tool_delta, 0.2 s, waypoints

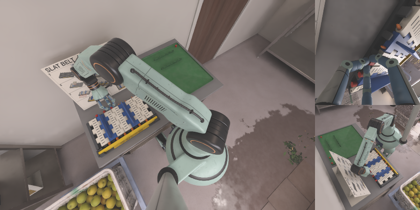R -308 644 254, 30 85 -44, 47 -53 -70, 5, tips 0 -3 144, 13 6 146, -13 5 145. Base. Head -34 68. Camera 1481, 0 92 38, 100 0 0

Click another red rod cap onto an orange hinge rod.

R500505503500500500495t500503498i484496492m515499493 B500500500 E501500
